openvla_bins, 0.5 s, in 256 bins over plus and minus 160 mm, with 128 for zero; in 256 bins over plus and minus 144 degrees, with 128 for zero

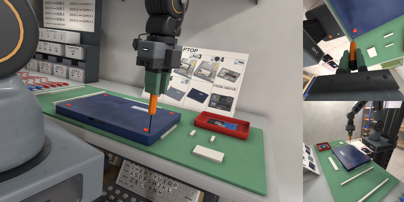R 11 -31 480, -11 96 27, 70 -12 71, 18. Base. Camera 257, 12 -96 -27

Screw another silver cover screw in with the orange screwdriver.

124 128 128 122 182 143 23 128 128 128
